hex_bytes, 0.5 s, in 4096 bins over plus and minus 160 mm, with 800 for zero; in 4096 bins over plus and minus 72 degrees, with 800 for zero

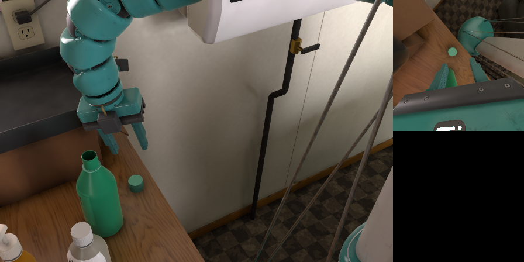R -132 577 588, 21 98 4, 98 -21 1, 50. Camera 713, 0 68 74, 100 0 0

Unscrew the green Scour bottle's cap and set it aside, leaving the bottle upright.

58171934389E994819761
